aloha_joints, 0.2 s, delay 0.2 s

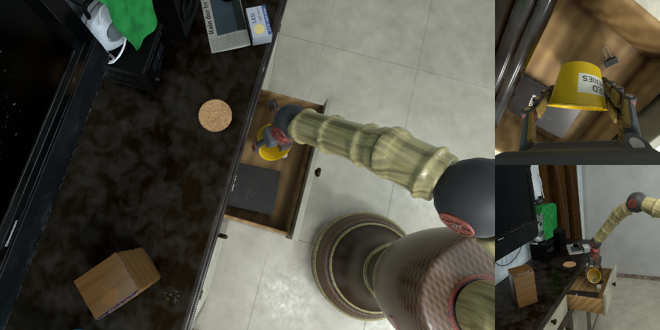R joints 72 40 26 73 2 34 -154, 252 -664 868, 5 -10 -99, -99 15 -6, 94. Torso joints 281. Camera 447 -475 1890, -9 -16 -98, -87 49 0
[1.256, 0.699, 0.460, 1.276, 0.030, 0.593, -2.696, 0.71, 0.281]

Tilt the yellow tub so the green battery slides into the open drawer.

[1.242, 0.685, 0.480, 1.300, -0.039, 0.510, -2.628, 0.70, 0.281]
